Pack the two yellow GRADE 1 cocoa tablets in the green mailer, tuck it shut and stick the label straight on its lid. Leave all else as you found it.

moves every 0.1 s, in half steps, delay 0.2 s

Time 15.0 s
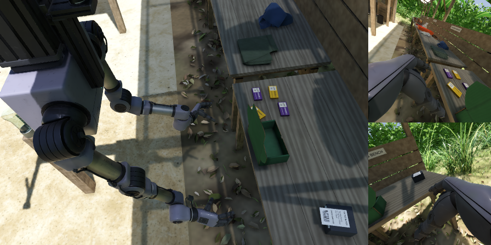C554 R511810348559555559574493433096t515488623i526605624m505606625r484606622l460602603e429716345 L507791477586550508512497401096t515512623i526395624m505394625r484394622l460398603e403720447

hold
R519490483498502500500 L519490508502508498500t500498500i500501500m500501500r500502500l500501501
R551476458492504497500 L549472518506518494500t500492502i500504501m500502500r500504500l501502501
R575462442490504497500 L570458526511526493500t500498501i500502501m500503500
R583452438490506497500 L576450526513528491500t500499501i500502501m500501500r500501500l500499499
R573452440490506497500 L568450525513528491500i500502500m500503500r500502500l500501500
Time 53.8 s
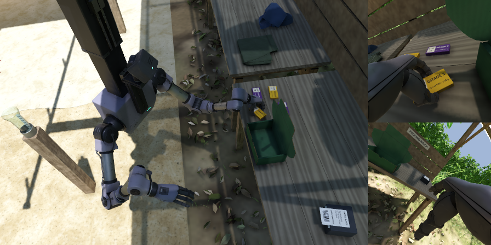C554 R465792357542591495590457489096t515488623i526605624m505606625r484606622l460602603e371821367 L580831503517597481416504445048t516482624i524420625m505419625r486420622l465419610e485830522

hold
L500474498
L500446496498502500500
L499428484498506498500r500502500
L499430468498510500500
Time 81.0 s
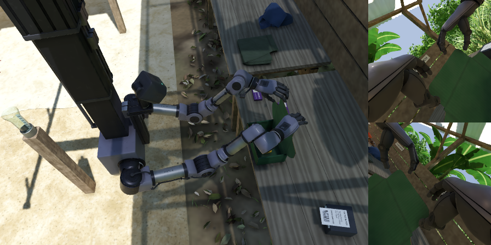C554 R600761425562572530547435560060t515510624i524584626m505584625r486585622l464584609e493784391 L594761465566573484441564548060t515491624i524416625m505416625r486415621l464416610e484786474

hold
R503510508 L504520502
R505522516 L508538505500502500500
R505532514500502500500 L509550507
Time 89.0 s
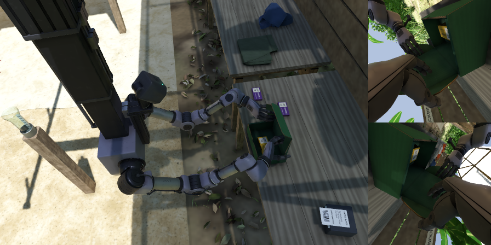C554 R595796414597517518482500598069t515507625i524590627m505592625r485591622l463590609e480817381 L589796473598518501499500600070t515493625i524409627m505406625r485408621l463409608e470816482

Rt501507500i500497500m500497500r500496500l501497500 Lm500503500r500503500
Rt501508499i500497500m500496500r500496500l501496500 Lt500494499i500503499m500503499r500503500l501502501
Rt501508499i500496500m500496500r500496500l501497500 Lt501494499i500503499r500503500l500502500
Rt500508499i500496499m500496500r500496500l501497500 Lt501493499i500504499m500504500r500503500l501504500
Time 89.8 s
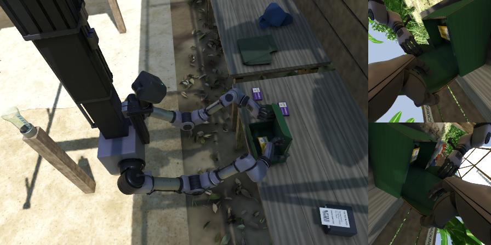C554 R594796414597517518482500598055t515514624i524582625m505584625r486583622l464583610e480817380 L589796473598518501499500600055t515486624i524417625m505415625r486416621l464417609e470816482

R479500508500502502500t500501500i499492500m500492500r501493500l501494500 L481500486t500499500i499508500m500507500r501508500l502508500
R477500510m500495500r500495500l501493500 L481500486t500499500i500505500m500510500r500505500l501504500
R485498511498500504500t500501500i499494500m500494500r501493500 L487498487500500502500i499505500m500511500r501506500l501505500
R493496511498500506500i500495500m500495500l501494500 L495496488500500506500i500505500m500505500r500505500
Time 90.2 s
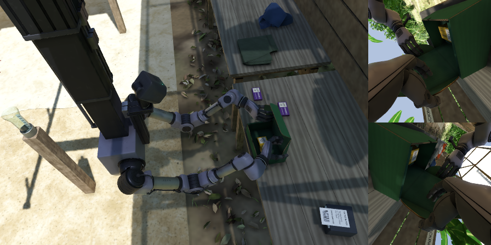C554 R592796416597518517483500598058t515507624i523579625m505580625r486580622l465581610e478819383 L586796472598518503497500600056t515491624i523421625m505419625r486421622l465420610e468818479

R499494512499498508500i499493500m500493500r501493500l501493500 L503494488499502508500i499508500m500505500r501507500l501506500
R501494512499498508500l502491500 L505494488499502508500m500505500l502508500
R501494510500498506500i500495500m500495500r500495500l501496500 L503496490501502508500i499506500r500505500l501505500
Ri500495500m500495500r500495500l501497500 L500498494i500505500m500505500r500505500l501504500
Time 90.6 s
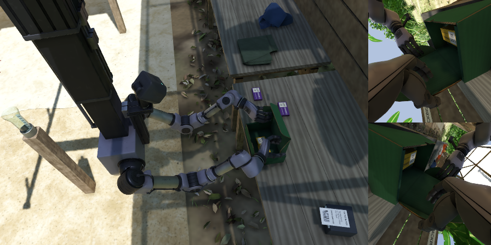C554 R590796418596521517482500598052t515505624i523572625m505572625r487572622l467572610e477818385 L585795469598521502498500600049t515492624i523428626m505428625r487428622l466426610e468818477

Rt500506501i500499500m500500499r500495500l501497500 Lt500494500i500502499m500499500r501506500l501505500
Rt500511500i500499499m500500499 Lt500489500i500502499m500500499
Rt500512500i500499499 Lt500488500i500502499r500502500
Rt500511499i500497499m500499500 Lt500489499i500503499
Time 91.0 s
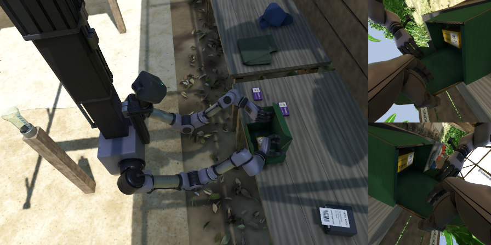C554 R590795419595524518481500598045t515507624i522566625m505567625r488565622l468565610e478817386 L585795468597524501499500600041t515490624i522434625m505433625r488435622l468434610e469817477

Rt500508500
Rt500511499i499494500m500494500r500497500l500498500 L500500498t500489499i500505500m500505500r500502500l500502500
Ri499494500r501494500l501495500 Li500505500r500505500l501505500
Rt501510498i499494499m500494499r501493500l501494500 Lt500490499i500505500m500505500r500505500
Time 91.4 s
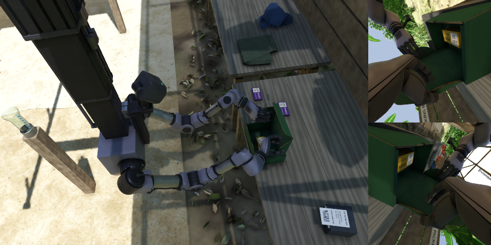C554 R590795419595524518481500598035t515516624i522564624m505567625r488564622l468564610e478817386 L585795468597524501499499600032t515482624i522437624m505433624r488437622l468436610e469817477

Rt501510498i499494499m500494499r501493500l501493499 Lt501491499i500505500m500505500r501506500l501505500
Rt501509499m500495500 Lt501491499i500505500m500505500r500505500l501505500
Rt500508499i500497500r500497500l501497500 Lt500491498i500504499m500505499r500505500l501505500
Rt500508499i500497500m500497500r500497500l501497500 Lt500491498i500505499m500505499r500505500l501505500
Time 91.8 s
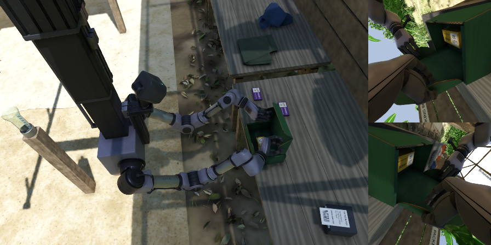C554 R590795419595524518481500598020t515523623i521556624m505560624r488557622l470558610e478817386 L585795468597524502499499600020t515476624i521443624m505439624r488442622l469441610e469817477

Rt500508499i500496500m500496500r500496500l501496500 Lt500492498m500504500
Ri500496500m500496500r500496500l501496500 Li500503500r500503500l501503499
Rt500507499i500496500m500496500r500496500l501496500 Lt501493499i500503500m500502500r500503500l501503499
Rt500508498i500496499m500496499r500496500l501496500 Lt501493499i500503500m500503500r500503500
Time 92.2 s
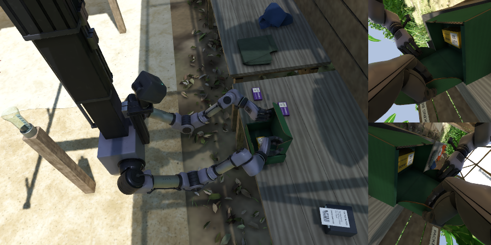C554 R590795419595524518481500598011t515528623i521552624m505555624r489552622l471553609e478817386 L585795468597524502499499600008t515470623i521449623m505446624r489448622l471447610e469817477

Rt500508498i500496499m500496499 Lt500492499i500503500m500503500r500503500l501503500
Ri500496500m500497500 Lt500492499i500503500m500503500
Rt501506499i500497500 Lt500492498i500504499m500503499
Rt501507499i500496499m500498500 Lt501492498i500505499m500503500
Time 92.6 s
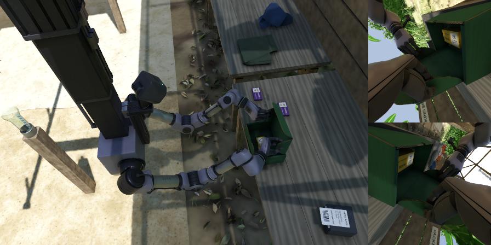C554 R590795419595524518481500598001t515532623i520548623m505549623r489547622l472549609e478817386 L585795468597524501499499600002t516467623i521452624m505449624r489452622l471451609e469817477

Rt501508499i500495499m500497500 Lt501491498m500503500
Rt501509498 Li500505498
Rt501510498i500495498m500497500 Lt501490498i500506498m500502500
Rt501511497i500495498m500497499 Lt501489497
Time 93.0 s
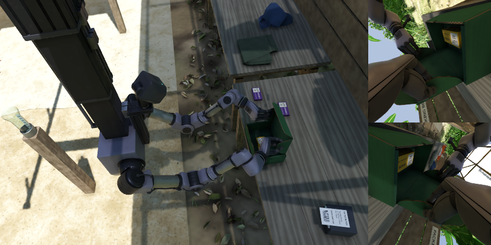C554 R590795419595524518481500598000t515532623i520547624m505547624r489547622l472548609e478817386 L585795468597524501499500600000t515467624i520452625m505452624r489452622l472452609e469817477

hold
R498502500t501512497 L498500500m500502499
R488504499500498496500t501511497 L486502499498500494500
R474506500501496492500 L472506498499500490500
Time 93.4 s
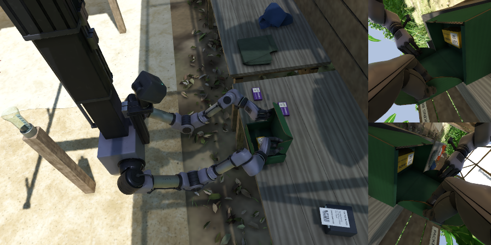C554 R590795419595524518481500598000t515532624i520545624m505546625r489547622l472548609e478817386 L585795468597524501499499600000t515467624i520453625m505453625r489452622l472452609e469817477

R466514497501496490500 L464514497499502488500
R468520497503496490500 L468520495501502490500
R476524498503498488500 L474524498501502490500
R480528498503498488500 L478528496499502490500
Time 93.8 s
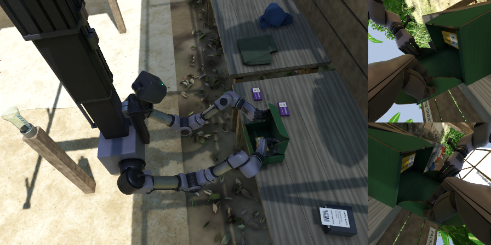C554 R585797419596519520479500598000t515532624i520546624m505546625r489547622l472548609e473823385 L579797468598518501499500600000t515467624i520453625m505453625r489452622l472452609e463824476

R480532498503498490500 L478532498499504488500
R480536496503496490500 L480536498501504488500
R484538497503496490500 L484538501501502490500t504489497
R490538497503498490500 L488538501499502490500t503492498i500504499m500501500
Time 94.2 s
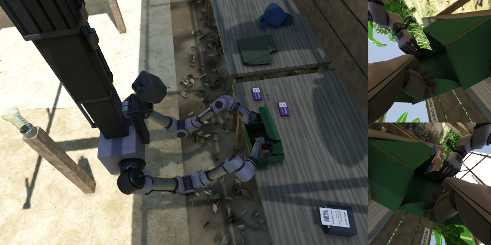C554 R581800418597511522478500598000t514532624i520546624m505546625r489547622l472548609e468828384 L575800467599511499501500600000t514467624i520453625m505453625r489452622l472452609e458829476

R492536497503498490500t504512497 L490538501499502490500t501497500i500502500
R492536497501498490500 L492538503501502490500t499500500i500499500m500499500
R494526498500498494500 L496526502t500500499r500499500l500499500
R498512498 Lt500500499i500498501r500498500l500498500
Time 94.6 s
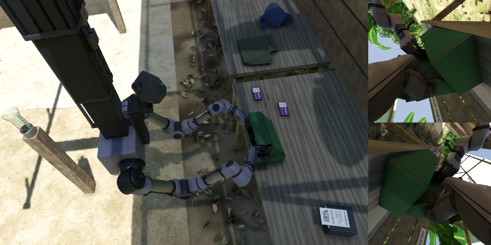C554 R578808418597502524476500597000t514532624i520545624m505546625r489547622l472548609e462834381 L572808467600502498502500600000t513468624i520453624m505453625r489452622l472452609e451835478

Rr500498499 Lt501500500m500498500r500498500
Lt501502500i500497501m500496500r500496500l499497500
L498500500t501506500i501490501m500491500r499493500l498490501
Lt502509500i501486500m500485500r499491499l497488501
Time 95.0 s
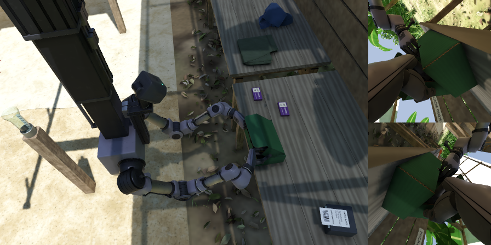C554 R577810417597500524476500597000t514532624i520545624m505546625r489547622l472549609e461835380 L572810467600500498502500600004t513470624i521451625m505451625r489451622l471450609e450835479

Rt505512496r500499499 Lt501506500i501487500r499488500l498491500
Lt501501500i501492499l499495499
L492500499m500498501r499494500l499495499
L464502501i500498500m500498501r500496500l499495500
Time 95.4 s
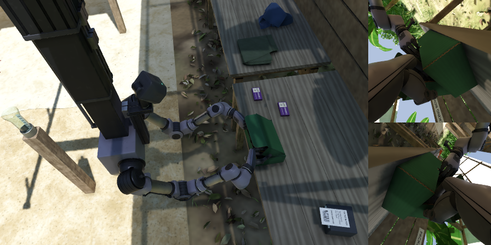C554 R577810417597500524476500597000t514532624i520545624m505546625r489547622l472549609e461835380 L572810467600500497503500600026t515478624i522437626m505436625r488439622l469438610e450835479

L436502501t500501500i500496500m500497500r500496500l499495500
L426502502496500504500t500500501m500497500
L431496505491500509500t500501500i500497500m500497500r500497500l499497500
L441490505485498517500t500502500i500496500m500496500r500496500l499496500
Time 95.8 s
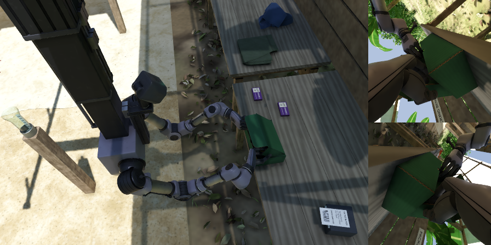C554 R577810417597500525475500597000t515532624i520545624m505546625r489547622l472549609e461835380 L563810468600500498502500600029t515477624i522433625m505433625r487433622l468432609e442840478

L449484508480498524500t500501500i500498500m500497500r500497500l499497500
Rr500500501l499499500 L453482506478498528500t500504500i500495500m500495500r500495500l499495500
L453480508476496530500t500502500i500498500m500498500r500498500l500498500
L455480508476496530500t500505500i500495500m500495500r500496500l499496500
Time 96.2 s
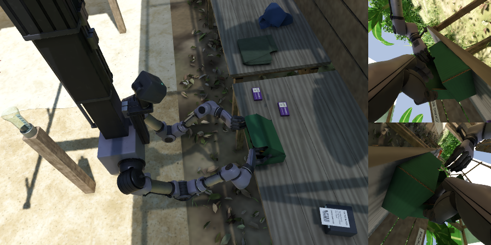C554 R577810417597500525475500597000t515532624i520546624m505546625r489547622l472549609e461835380 L552809468599511498501510600034t515478624i523430625m505430625r487429622l467429609e437843478

Rr500498498l499499500 L457480507476496530500t500502500i500498500m500499500r500499500l500499500
L463480505476496530500t500504500i500496500m500496500r500496500l499496500
L468480501476496530500t500502500i500499500m500498500r500498500l500498500
L476478500476496530500t500505500i500496500m500495500r500495500l499495500
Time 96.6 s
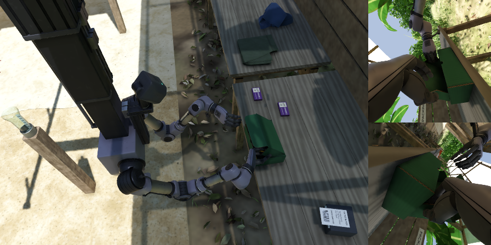C554 R577810417597500525475500597000t515532624i520546624m505546625r489547622l472549610e461835380 L542805470595532497494526596042t515482624i523425625m505425625r487425622l466425609e436843480

Rt504513497r500499500l499499499 L482478497476496530500t500502500i500498500m500499500r500498500l500499500
L491478491476496530500t500504500i500495500m500496500r500496500l499496500
L497476488474496530500t501506500i501493500m500494500r499494500
Rm500497499l499500500 L505476484474496530500m500493500r499493500l499494500
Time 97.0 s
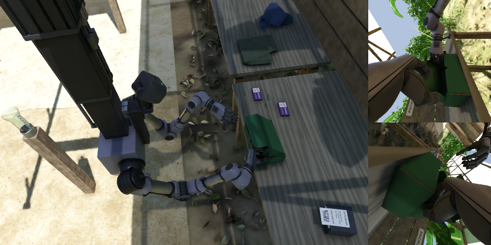C554 R577810417597500524476500597000t515532624i520546624m505546625r489547622l472548610e461835380 L537802470586551492484540590049t514486624i523422625m505421625r486421622l465421609e439842482

L511476483476496530500l499495500
L520474478476496530500
L526474474476496528500
L530476474478496528500
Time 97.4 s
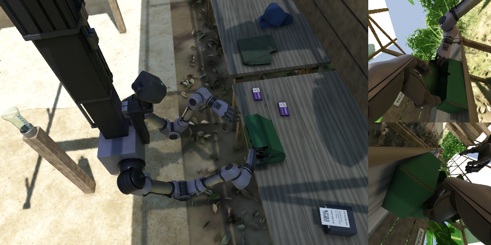C554 R577810417597500524476500597000t515532624i520546624m505547625r489548622l472549609e461835380 L537798467573566484471551581061t515491624i524415625m505415625r486415622l464415609e447838480

L534474473476496530500
L536472471476496530500
L534474471476496528500
Ri500495498m500496498r500500501l499500500 L532476472476496528500
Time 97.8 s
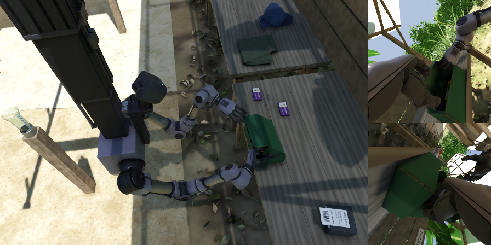C554 R577810417597500524476500597000t515532624i520546624m505547625r489548622l472549609e461835380 L543792460556578472455557569062t515492624i524415625m505414625r486414622l464414609e459828475

L532476472476496528500
L534476473476496528500
Rt504512496m500497498r500497498l500499500 L534476473476496528500
L534476473476496528500
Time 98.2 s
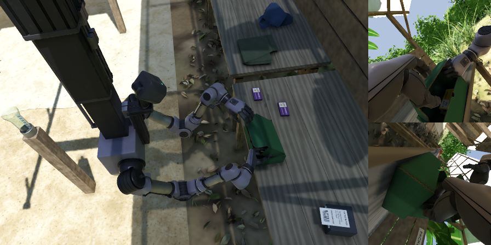C554 R577810417597500524476500597000t515532624i520546624m505546625r489548623l471549609e461835380 L549788454542582460443558558062t515492624i524415625m505414625r486414622l464414609e465822473

Rr500499499 L534476473476496530500
L534478473476496530500
L534478471476496528500
L534478473476496528500
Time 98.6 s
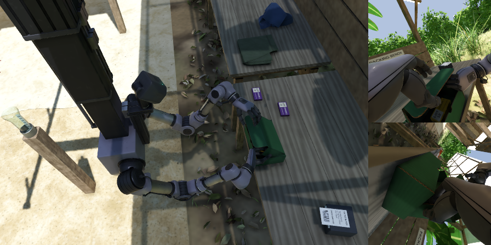C554 R577810417597500524476500597000t515532624i520546624m505546625r489547622l472549609e461835380 L556783448525581447430553547062t515492624i524415625m505414625r486414622l464414609e472813472

L534482473476496528500
L530494478480496522500
L521512484485496517500
L513532491
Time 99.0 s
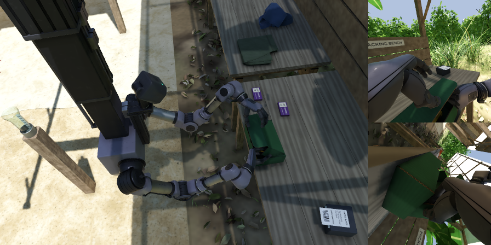C554 R577810417597500524476500597000t515532624i520546624m505546625r489548622l472549609e461835380 L563778441509573432417543536062t515492624i524415625m505414625r486414622l464414609e477804472

L506544496498498504500
L502530500
L500512502
Lt499500500
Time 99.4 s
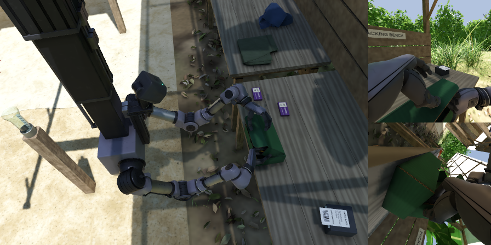C554 R577810417597500524476500597000t515532624i520546624m505546625r489548622l472549609e461835380 L566784439505570429414539532062t516492624i524415625m505414625r486414622l464414609e476806471

Rm500496498r500501500
Rt502509498i500496499m500497499r500501500
Rt501502500i500499500m500499500r500499500 Lt498501500
Rt500499500i500501500m500501500r500499500l500501500
